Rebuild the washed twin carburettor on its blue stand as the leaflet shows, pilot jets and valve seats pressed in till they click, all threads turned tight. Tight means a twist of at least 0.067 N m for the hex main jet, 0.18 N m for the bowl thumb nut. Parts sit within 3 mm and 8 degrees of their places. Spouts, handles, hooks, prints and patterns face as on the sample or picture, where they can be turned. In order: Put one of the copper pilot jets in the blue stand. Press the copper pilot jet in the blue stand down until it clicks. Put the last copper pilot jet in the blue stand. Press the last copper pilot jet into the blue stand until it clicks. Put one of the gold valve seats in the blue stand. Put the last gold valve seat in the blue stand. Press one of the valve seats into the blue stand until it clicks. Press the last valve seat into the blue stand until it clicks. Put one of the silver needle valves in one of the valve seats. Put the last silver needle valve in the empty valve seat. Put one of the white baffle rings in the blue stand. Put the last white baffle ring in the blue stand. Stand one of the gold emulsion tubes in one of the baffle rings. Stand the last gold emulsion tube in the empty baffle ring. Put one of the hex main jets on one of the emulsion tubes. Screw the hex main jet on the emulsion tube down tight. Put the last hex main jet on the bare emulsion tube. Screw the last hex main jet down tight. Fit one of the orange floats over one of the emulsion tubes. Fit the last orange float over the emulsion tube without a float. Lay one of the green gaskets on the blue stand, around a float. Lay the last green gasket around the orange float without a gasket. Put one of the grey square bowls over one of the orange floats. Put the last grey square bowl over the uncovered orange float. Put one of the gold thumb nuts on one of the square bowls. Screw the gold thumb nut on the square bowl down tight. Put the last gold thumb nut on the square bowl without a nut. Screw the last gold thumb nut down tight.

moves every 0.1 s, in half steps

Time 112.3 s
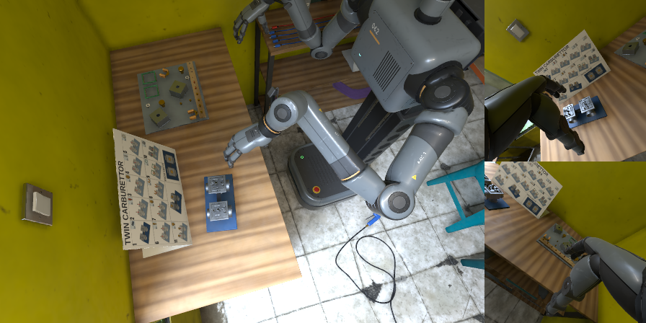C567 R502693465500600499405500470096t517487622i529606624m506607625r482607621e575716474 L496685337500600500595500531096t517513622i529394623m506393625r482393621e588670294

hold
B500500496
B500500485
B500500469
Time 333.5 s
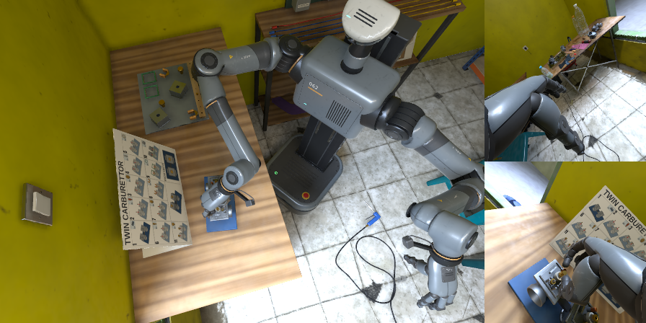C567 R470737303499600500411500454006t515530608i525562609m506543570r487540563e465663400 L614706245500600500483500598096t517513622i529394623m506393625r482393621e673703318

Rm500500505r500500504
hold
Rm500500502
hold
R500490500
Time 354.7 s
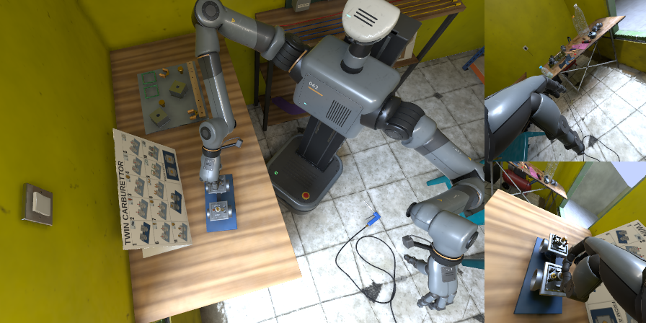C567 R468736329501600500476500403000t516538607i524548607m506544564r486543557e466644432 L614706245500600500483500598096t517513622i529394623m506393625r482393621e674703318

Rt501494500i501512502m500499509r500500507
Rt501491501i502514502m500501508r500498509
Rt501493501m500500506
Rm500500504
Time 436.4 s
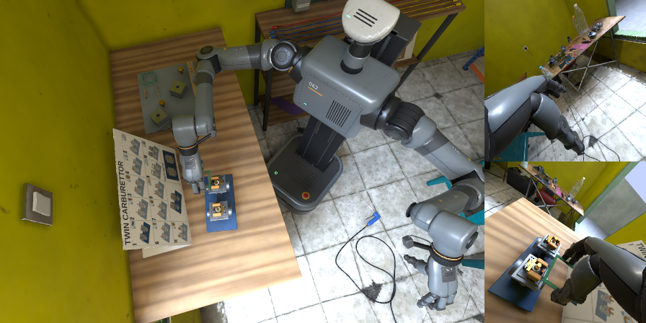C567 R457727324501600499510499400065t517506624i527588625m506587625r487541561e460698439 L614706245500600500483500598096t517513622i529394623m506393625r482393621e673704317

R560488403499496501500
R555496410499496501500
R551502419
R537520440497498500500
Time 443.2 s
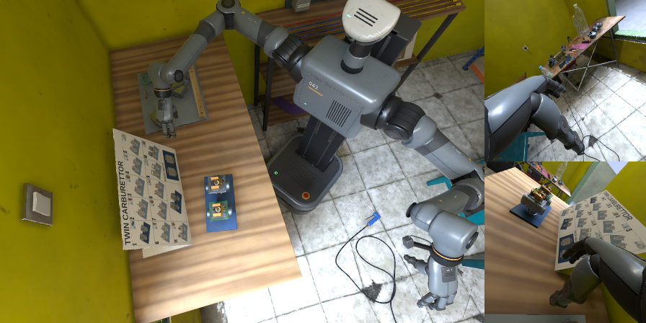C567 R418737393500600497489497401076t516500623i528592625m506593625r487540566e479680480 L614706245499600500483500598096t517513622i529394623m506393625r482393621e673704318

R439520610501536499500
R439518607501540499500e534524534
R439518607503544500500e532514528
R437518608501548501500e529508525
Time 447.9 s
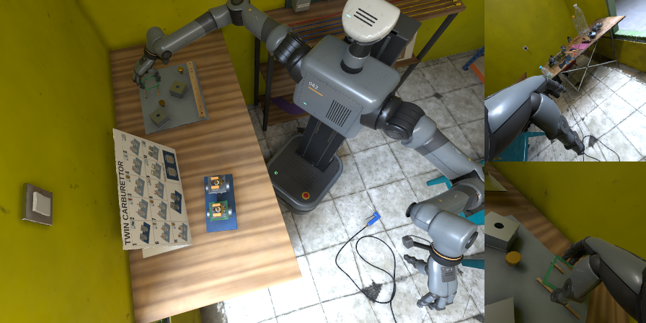C567 R384746452499600499410499455065t517505624i527586625m506587625r487540562e489683490 L614706245500600500483500598096t517513622i529394623m506393625r482393621e673704318

R553482390499470499500e506490503
R556482390499472499500e499492499
R556482390499472499500e496490496
R556482390499470499500e488490490
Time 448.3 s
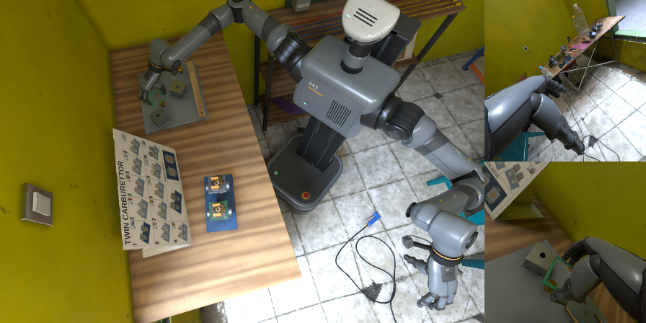C567 R396742428499600499422499437065t517505624i527586625m506587625r487540562e489681490 L614706245500600500483500598096t517513622i529394623m506393625r482393621e673704317

R553482390500470500500e482482484
R553480390500472500500
R554482391499472499500
R556480393499472499500
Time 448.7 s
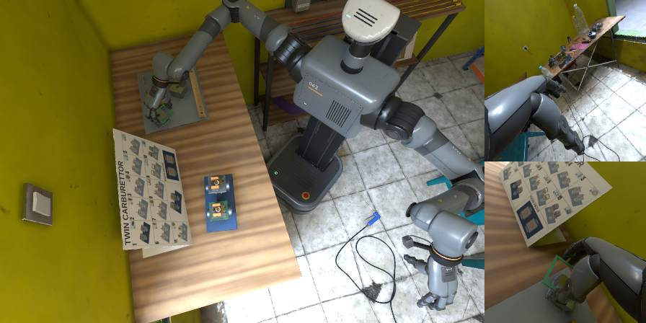C567 R407738403500600499438499422065t517505624i527586625m506587625r487540562e484677486 L614706245500600500483500598096t517513622i529394623m506393625r482393621e673704318

R560480391499472499500e470460462
R564480396499472501500e473448457
R565480400499470501500
R572480402499470499500
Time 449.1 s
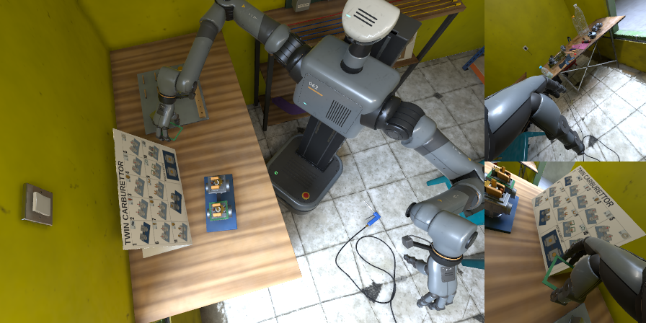C567 R421734380500600499457499410065t517505624i527586625m506587625r487540562e478665476 L614706245500600500483500598096t517513622i529394623m506393625r482393621e673704318

R575478402499472499500
R578482405500472500500
R581482408499472501500
R585482409497472500500
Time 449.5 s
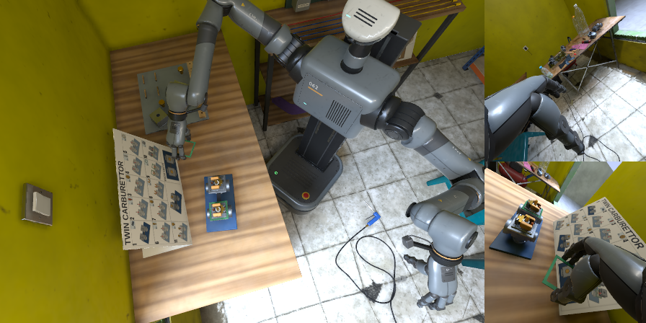C567 R438729359500600499477499403065t517505624i527586625m506587625r487540562e476649459 L614706245500600500483500598096t517513622i529394623m506393625r482393621e673704318

R585480412499472499500
R583484413500472500500t501506500i500498500m500498500r500501499
R580488416500472500500
R576494423499474499500
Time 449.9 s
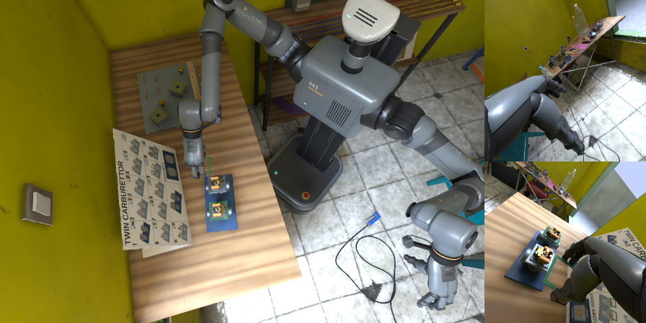C567 R456726340500600499498499400064t517506624i527586625m506587625r487541561e476641443 L614706245500600500483500598096t517513622i529394623m506393625r482393621e673704318

R567502431499478499500
R550520448499484499500
R532536464497490500500
R516538482497494500500
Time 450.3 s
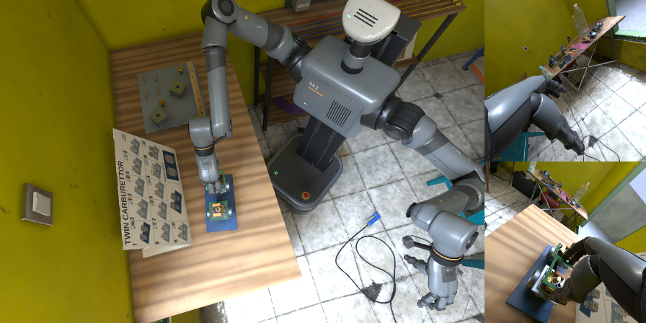C567 R467730328500600498511498401064t517506624i527587625m506587625r487541561e476641430 L614706245500600500483500598096t517513622i529394623m506393625r482393621e673704318

R504534496
R500520503
hold
R500498500
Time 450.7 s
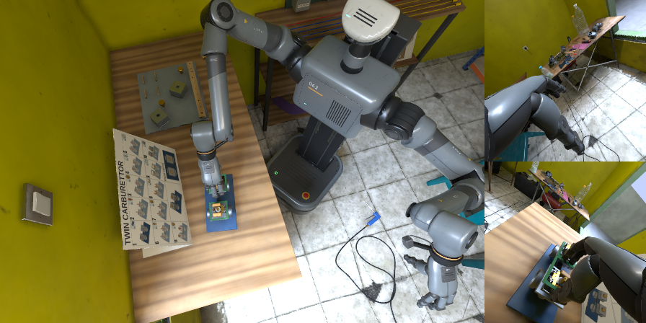C567 R468735328501600498512498401064t517506624i527587625m506587625r487541561e475642427 L614706245500600500483500598096t517513622i529394623m506393625r482393621e673704318

hold
hold
hold
R490500507500502500500
R483500514501504501500
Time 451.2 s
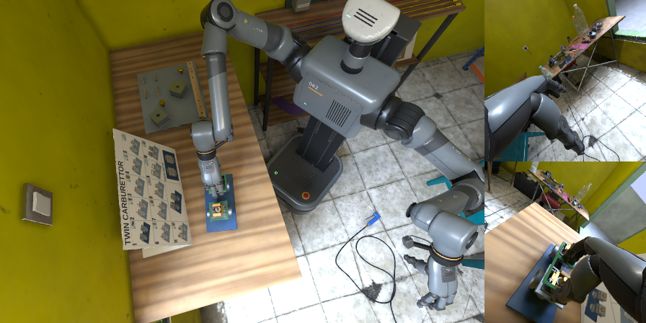C567 R467734328501600498512498401064t517506624i527587625m506587625r487541561e475642428 L614706245499600500483500598096t517513622i529394623m506393625r482393621e673704318

R487500512501504501500
hold
hold
hold
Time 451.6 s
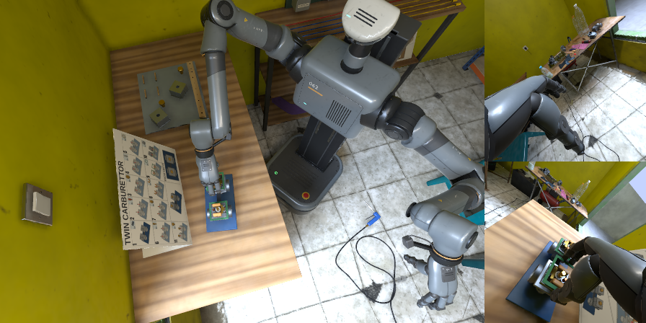C567 R466734330500600498510498401064t517506624i527587625m506587625r487541561e475641429 L614706245500600500483500598096t517513622i529394623m506393625r482393621e673704318

hold
hold
R500502500
R501506499
R501510499
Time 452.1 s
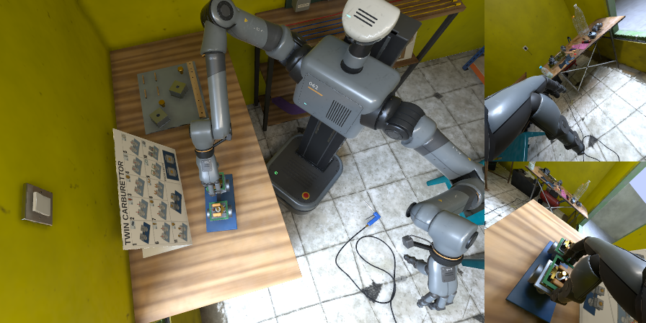C567 R466735329500600498510498401064t517506624i527587625m506587625r487541561e475641428 L614706245500600500483500598096t517513622i529394623m506393625r482393621e673704318

R500512500
R499512501
R501512501
R501510501
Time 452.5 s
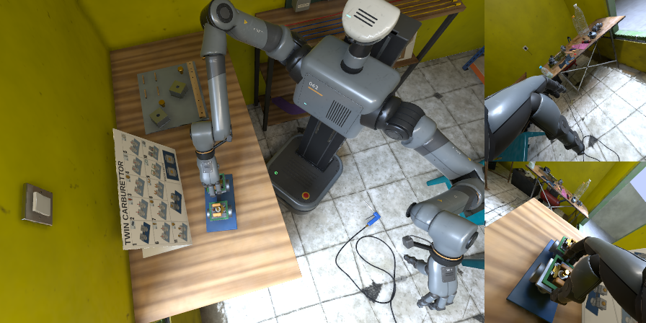C567 R466738329500600499510499401064t517506624i527587625m506587625r487541561e475642427 L614706245500600500483500598096t517513622i529394623m506393625r482393621e673704318

R500510500
R500510500
R500510500
R500508500
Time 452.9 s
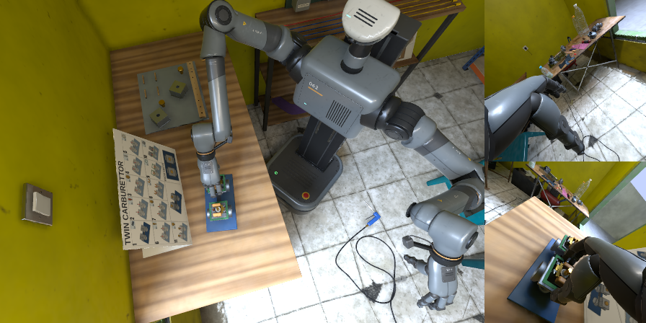C567 R466740329500600499510499401064t517506624i527587625m506587625r487541561e474644427 L614706245500600500483500598096t517513622i529394623m506393625r482393621e673704318

R500508500
R500508500
R499506501
R499504501
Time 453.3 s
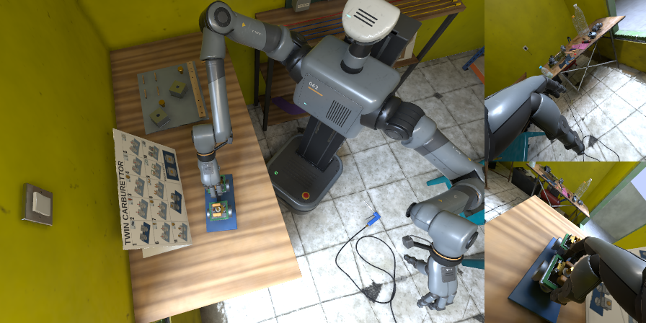C567 R466741329500600499510499401064t517506624i527587625m506587625r487541561e473645427 L614706245500600500483500598096t517513622i529394623m506393625r482393621e673704318

hold
hold
hold
hold
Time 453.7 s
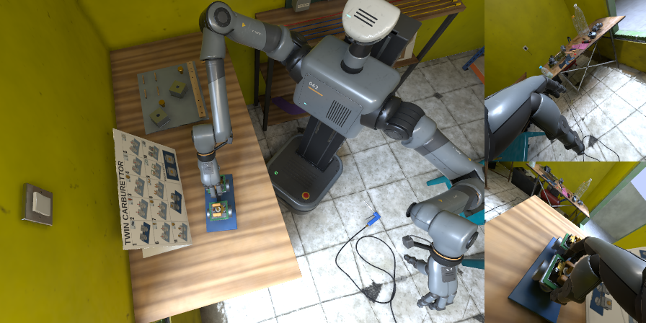C567 R466742329500600498510498401064t517506624i527587625m506587625r487541561e473645427 L614706245499600500483500598096t517513622i529394623m506393625r482393621e673704318

R500500500
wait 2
Rt500503500i500498500m500499500
Rt500499500i500499500m500499500
Ri500501500m500501500
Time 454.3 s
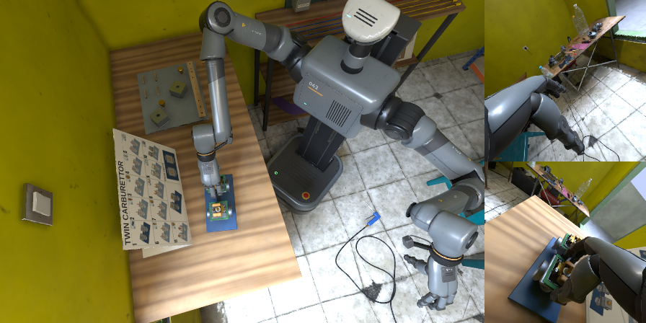C567 R466742329500600498510498401065t517505624i527587625m506587625r487541561e473645427 L614706245500600500483500598096t517513622i529394623m506393625r482393621e673704318

Rt500499500i500502500m500502500
Rt500498500i500503500m500503500
Rt500497500i500503500m500503500
Ri500503500m500504500r500500501
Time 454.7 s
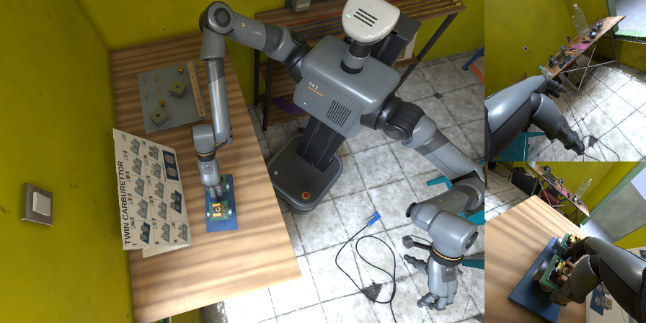C567 R466742329500600498510498401069t517503624i527589625m506589625r487541561e473645427 L614706245500600500483500598096t517513622i529394623m506393625r482393621e673704318

Rt500498500i500503500r500499503
Rr500499504
Rr500499504
R500494500e497504508
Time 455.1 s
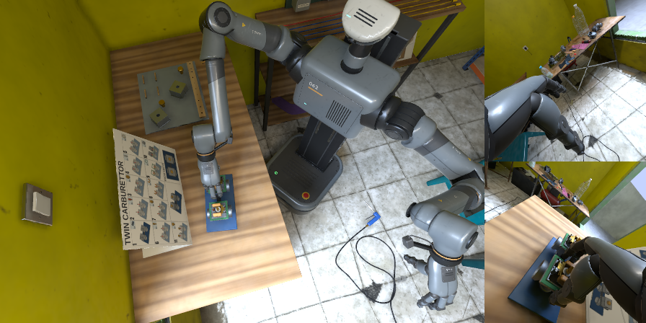C567 R466742329500600498510498401075t517501624i528592625m506593625r487540565e473645427 L614706245500600500483500598096t517513622i529394623m506393625r482393621e673704318

R500486500r500500502e495506513
R499472501
R499458501501500499500
R500454500
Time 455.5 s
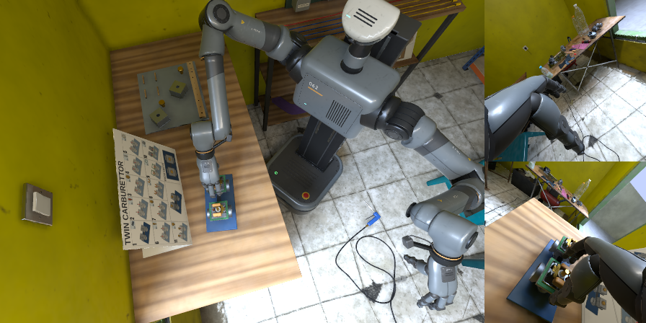C567 R466736329500600499510499400075t517501624i528592625m506593625r487540567e473645431 L614706245500600500483500598096t517513622i529394623m506393625r482393621e673704318

R500464500503500500500
R500478500
R501490499
hold
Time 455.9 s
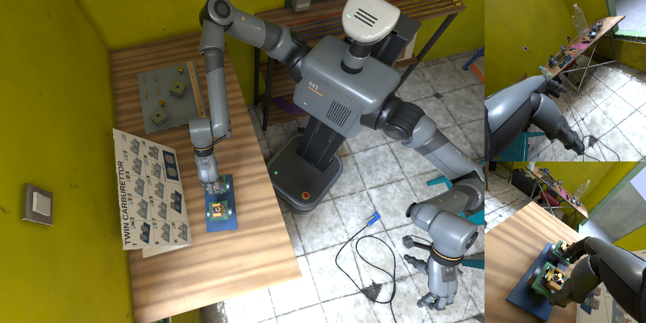C567 R466730329500600500510500400075t517501624i528592625m506593625r487540567e473645433 L614706245500600500483500598096t517513622i529394623m506393625r482393621e673704318

hold
hold
hold
R493488504t500501500i500501500m500499500
R480476511500504500500t500504501i500499500m500498500r500500498
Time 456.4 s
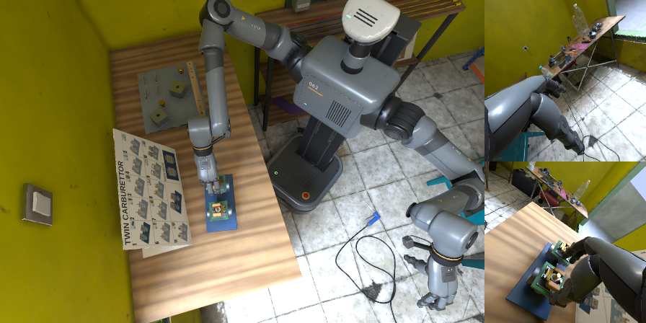C567 R465729330500600500510500400075t517501624i528593625m506592625r487540567e473645433 L614706245500600500483500598096t517513622i529394623m506393625r482393621e673704318

R450478528500514500500t500501500i500501500m500499500r500499500
R419488548500522500500t500503500i500499500m500499500r500500499
R400498563500526500500r500501498e500506550
R396504573500528500500t500502500m500499500r500500497e503506550
